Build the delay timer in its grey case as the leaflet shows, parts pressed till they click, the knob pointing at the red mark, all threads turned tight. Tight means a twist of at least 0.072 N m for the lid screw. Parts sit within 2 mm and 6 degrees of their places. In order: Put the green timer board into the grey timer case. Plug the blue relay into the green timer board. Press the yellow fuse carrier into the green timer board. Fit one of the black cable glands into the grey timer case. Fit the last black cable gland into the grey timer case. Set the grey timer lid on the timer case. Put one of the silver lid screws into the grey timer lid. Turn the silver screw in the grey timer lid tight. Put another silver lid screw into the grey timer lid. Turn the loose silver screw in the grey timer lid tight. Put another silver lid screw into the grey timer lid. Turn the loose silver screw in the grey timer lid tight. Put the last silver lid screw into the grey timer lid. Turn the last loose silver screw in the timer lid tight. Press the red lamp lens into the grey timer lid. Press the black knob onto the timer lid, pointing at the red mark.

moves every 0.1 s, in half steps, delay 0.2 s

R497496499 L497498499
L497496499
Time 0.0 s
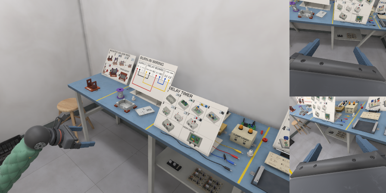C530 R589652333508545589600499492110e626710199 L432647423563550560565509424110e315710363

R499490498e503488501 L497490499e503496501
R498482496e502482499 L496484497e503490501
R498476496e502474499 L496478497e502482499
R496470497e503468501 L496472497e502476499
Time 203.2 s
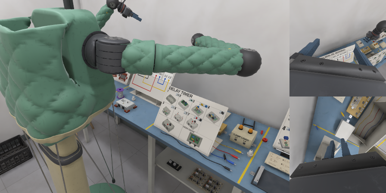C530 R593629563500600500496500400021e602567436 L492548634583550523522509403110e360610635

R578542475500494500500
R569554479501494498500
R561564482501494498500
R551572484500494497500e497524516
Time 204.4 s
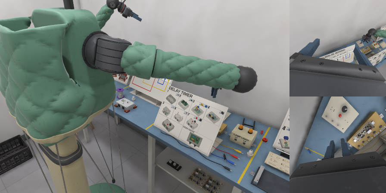C530 R625676554499600500509500400021e600584434 L493548633583550523522509403110e360610635

R514552493500498500500e491526535
R510536495500498500500
R507524498
R504516495
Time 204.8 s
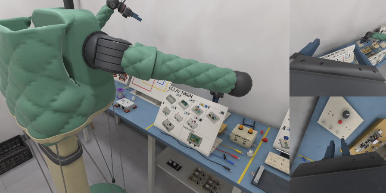C530 R630691553499600500512500401021e598591438 L493547633583550523522509403110e360610635

R503512497
hold
R498500499
hold
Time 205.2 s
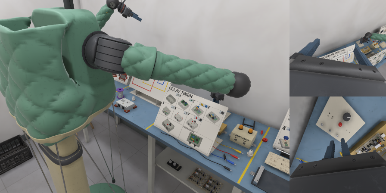C530 R631694552499600500512500401021e597592438 L493548633583550523522509403110e360610635

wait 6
R497496500
hold
hold
hold
R498510499
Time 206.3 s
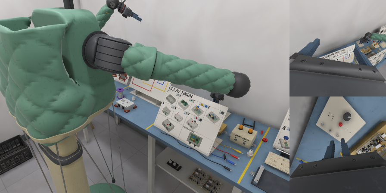C530 R631694553500600500512500401021e597592438 L493548633583550523522509403110e360610635

R498522499
R499534502
R499538502
R500534500
R500526497501500498500
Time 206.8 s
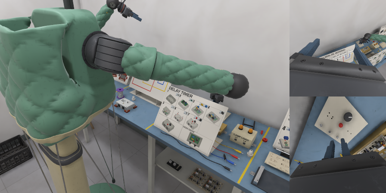C530 R631700553499600500512500401021e596596441 L493548633583550523522509403110e360610635

R498520499
R498514499
R498504499
hold
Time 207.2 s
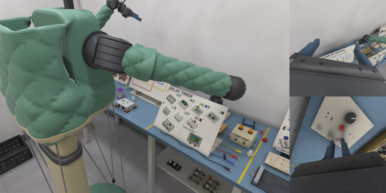C530 R631706553500600500512500401021e595598442 L493548633583550523522509403110e360610635

R498496499500500500479
hold
hold
hold
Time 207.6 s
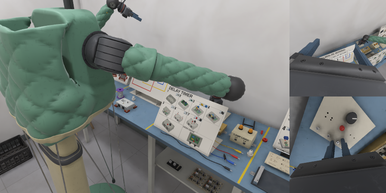C530 R631707553500600500512500401021e595599442 L493548633583550523522509403110e360610635

hold
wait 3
R498482499
R496466499
R490448499500496500500
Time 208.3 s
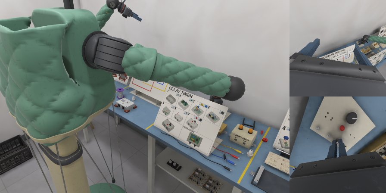C530 R631706553500600500512500401008e595598442 L493548633583550523522509403110e360610635

R480436498500494500500
R470416500500490500500
R460400503500486500500
R458394503500486500500e513454498
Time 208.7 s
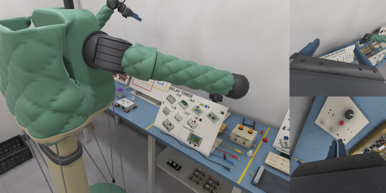C530 R627693553500600500517500401008e597592437 L493548633583550523522509403110e360610635

R458392503499486502500e510458498
R456388504499484502500e508460499
R455394503499484502500e507464501
R455390503500484500500e507462504
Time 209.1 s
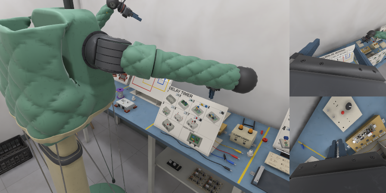C530 R618671554500600500527500404008e600582432 L492548633583550523522509403110e360610635

R455392503499486502500e506462505
R451396505499486502500
R445404505499484502500
R437416505500484500500
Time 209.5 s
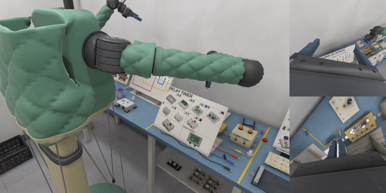C530 R609649555500600500538500407008e602573429 L493548633583550523522509403110e360610635

R429426505500486500500
R422436506500486500500
R418450505499484502500
R412464506499484502500
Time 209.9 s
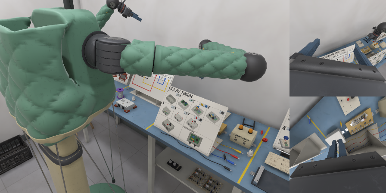C530 R595633556501600500548500412008e602567430 L493548633583550523522509403110e360610635

R406474507500486500500e500496537
R400486508500486500500e498500541
R394492508499486502500e499504544
R391498508500486503500e496506553
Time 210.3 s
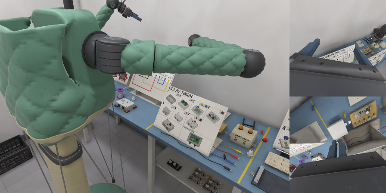C530 R575628558501600500557499418008e602566434 L493548634583550523522509403110e360610635

R389498509502486501500e494512558
R389496509500486500500e494514558
R387496507500484500500e490510569
R383498509500484500500
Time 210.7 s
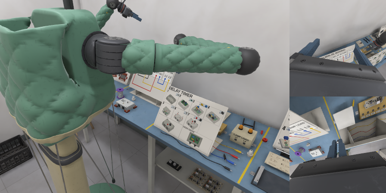C530 R555628560500600500564500423008e602566441 L492548634583550523522509403110e360610635

R389498509500486503500
R407498506500488503500
R429498502500490500500
R438498501500492500500
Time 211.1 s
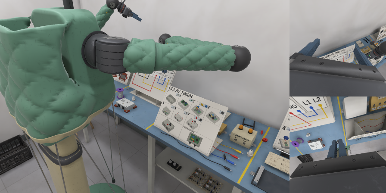C530 R530628563500600500573500432008e599568457 L492548634583550523522509403110e360610635

R439498502500492500500
R419500504500490500500
R400502505500486500500e476512575
R396510507500484500500e470514583
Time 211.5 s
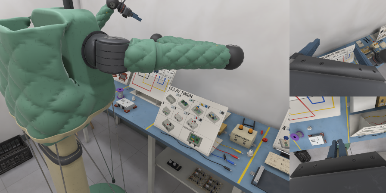C530 R516628564500600500577500436008e596570468 L492548634583550523522509403110e361610635

R401518506502484501500e467520577
R411532504500486503500e466532569
R419540504502486501500e466536563
R428554503500486500500e466538560
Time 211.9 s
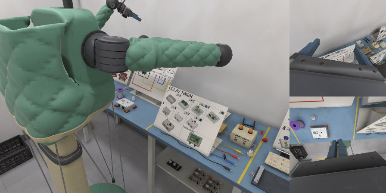C530 R495632566500600500584500445008e590573484 L492548634583550523522509403110e360609635

R433564500500484500500
R442574502502484501500
R451582502502486501500
R460592500500486500500
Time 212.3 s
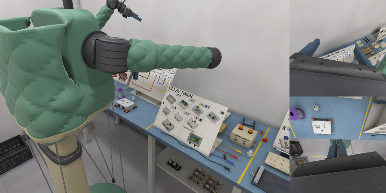C530 R481646567500600500589500455008e583582495 L492548634583550523522509403110e361610635

R463600500500484500500
R466604499502484501500e467558519
R469606499503486500500e469554518
R470600500501486498500
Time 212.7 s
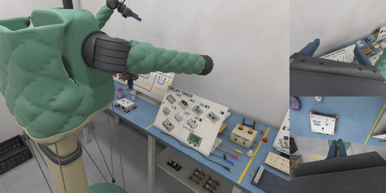C530 R472667568500600499594500465008e576594500 L492548634583550523522509403110e361609635

R472594499500486500500
R474580499502488501500
R480566498502492501500
R487542499503494500500
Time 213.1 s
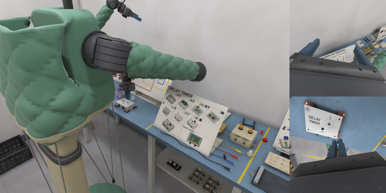C530 R466688568500600499597500475008e570605503 L492548634583550523522509403110e361610635

R491524498500490500500
R497508497500456500500e494478522
R500500497500418500500e499450534
R500496497500398500500
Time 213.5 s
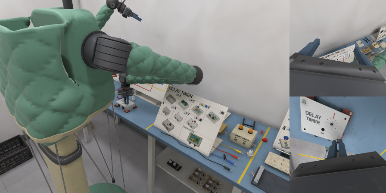C530 R464695568500600500600500490008e568607505 L492548634583550523522509403110e361610635

R500498497500392500500
R500496497500394500500e493440539
R500496497500396500500
R500496497500394500500
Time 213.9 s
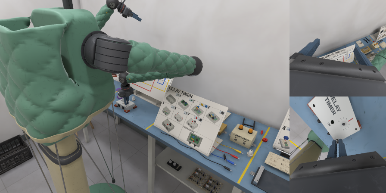C530 R464695568500600500579500561008e567594512 L492548634583550523522509403110e361610635

R500498497500400500500e487450533
R500496497500436500500
R500496497
hold
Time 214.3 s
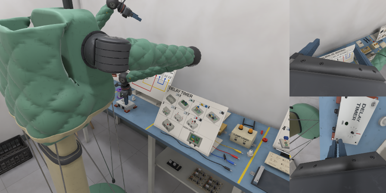C530 R464694568500600500526500597008e565583519 L492548634583550523522509403110e361609635

R503498497500500500500
R500498497
hold
R498496499500494500500
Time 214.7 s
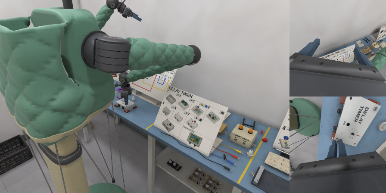C530 R465694568500600500524500597008e566583519 L492548634583550523522509403110e361609635

R500496497500458500500
R500498497500418500500
R500498497500398500500e481446534
R500496497500394500500
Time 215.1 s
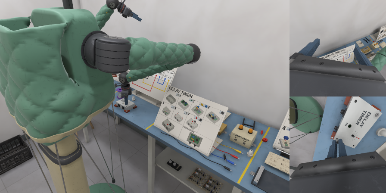C530 R464694568500600500495500600008e564579521 L492548634583550523522509403110e361609635

R500496497500396500500
R500498497498394499500
R500498497498392499500e468448536
R500496497500394500500
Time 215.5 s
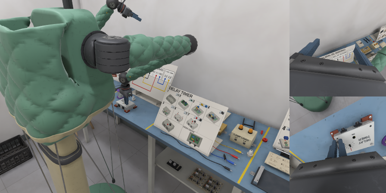C530 R464695568500600500426500567008e560567528 L492548634583550523522509403110e361609635

R500496497500394500500
R501496496500400500500
R500498497500438500500
R500498497500476500500
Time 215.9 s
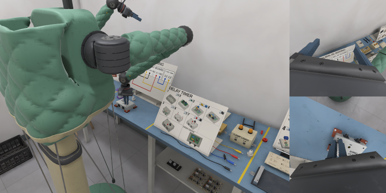C530 R464694568500600500400500498008e554557534 L492548634583550523522509403110e361609635

hold
hold
hold
hold
hold
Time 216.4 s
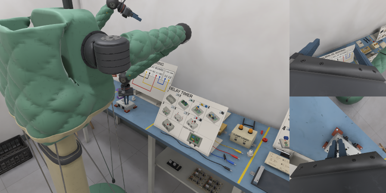C530 R464694568500600500401500488008e553556535 L492548634583550523522509403110e361609635

hold
hold
R501498496
hold
R501498496
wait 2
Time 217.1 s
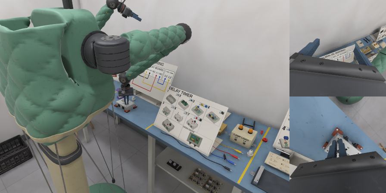C530 R465695568500600500401500488008e553556535 L492548634583550523522509403110e361609635

R497502495
R495508493e504530495
R497510495e513540488
R498508496e516540485
R500506497e508530491
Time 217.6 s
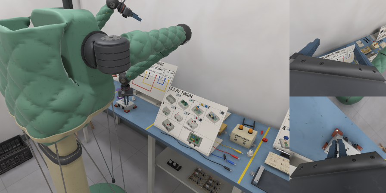C530 R464696568500600500401500488008e554560533 L492548634583550523522509403110e361610635

R500506497
hold
hold
R500504497
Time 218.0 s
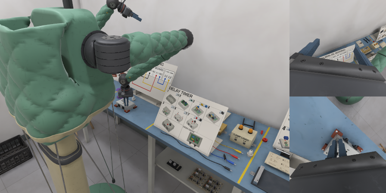C530 R464697568500600500401500488008e555563532 L492548634583550523522509403110e361609635

hold
hold
hold
R498500499
R498496499
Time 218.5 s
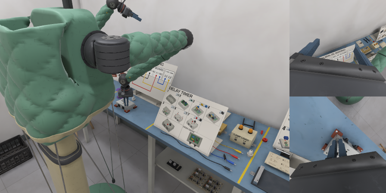C530 R464697568500600500401500488008e556563532 L492548634583550523522509403110e361609635

R498500499
R500502497
R498502496
hold
hold
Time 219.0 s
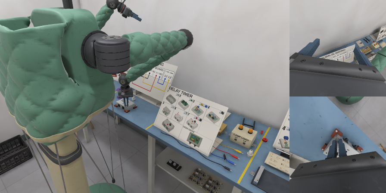C530 R464698568500600500401500488008e555564532 L492548634583550523522509403110e361609635

hold
R500504497
R500510497
hold
R498502496500508500500
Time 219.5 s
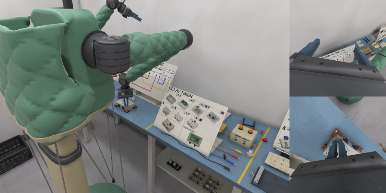C530 R464699568500600500401500488008e555565532 L492548634583550523522509403110e361609635

R497502495500546500500
R497502495500586500500
R498502496500608503500e526560467
R498502496500612503500
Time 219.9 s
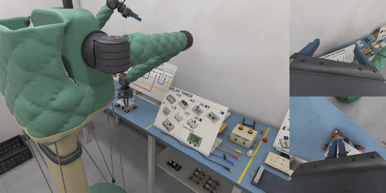C530 R464699568501600500401501510008e558570530 L492548634583550523522509403110e361609635

R497502495502612501500
R495502496500616500500
R495502496499614502500
R495502496500614503500
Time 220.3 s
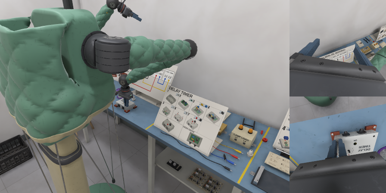C530 R464699568501600500438500579008e563582522 L492548634583550523522509403110e361610635

R497502495502612501500e512568460
R497502495502614501500
R497502497500614503500
R497500497500614503500e503572457
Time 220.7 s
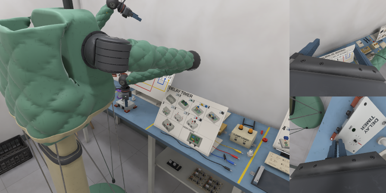C530 R464699568501600500516500599008e566595513 L492548634583550523522509403110e361609635

R497500497500612500500
R497500497500616500500
R497500497502614501500e493570457
R498500496502614501500
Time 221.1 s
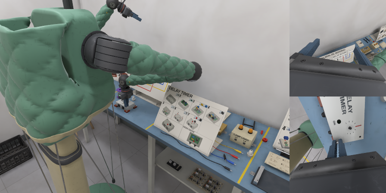C530 R464699568501600500584499555008e566610504 L492548634583550523522509403110e361610635

R498500496502614501500
R498500496502616501500e482572457
R498500496500616500500
R498500496499612502500
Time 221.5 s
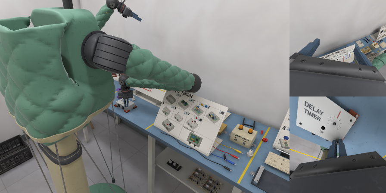C530 R464699568500600500597500475008e564624495 L492548634583550523522509403110e361610635

R498500496500614503500
R498500496502614501500e465570456
R497500495500614500500
R498500496500608500510
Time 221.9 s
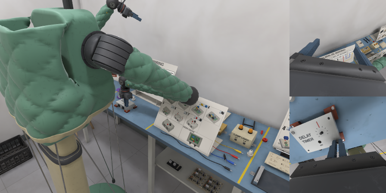C530 R464699568500600500548500413008e559639485 L492548634583550523522509403110e361610635

R497500495499568502508
R497502495499520502500
R500500497500460500500e519470524
R501498498500412500500
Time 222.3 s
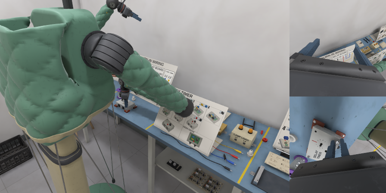C530 R464700568500600500490500401016e553648479 L492548634583550523522509403110e361609635

R501498498500388500500
R501498498500384500500
R500498497500384500500
R500498497500384500500e526424552
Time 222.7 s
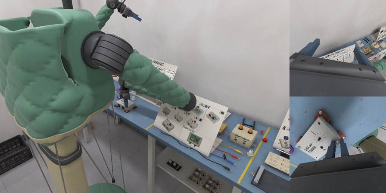C530 R464700568500600500549500413016e560635488 L492548634583550523522509403110e361610635

R501498496500386500500
R503498497500388500500
R501498496500386500500
R500498497500384500500
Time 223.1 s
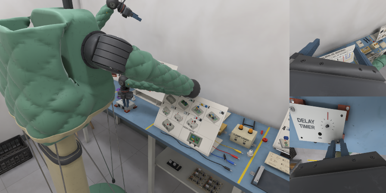C530 R464700568500600500598500478016e565620497 L492548634583550523522509403110e361610635

R500498497500384500500e503428551
R500498497498386499500
R500498497498388499500
R500498497499386502500
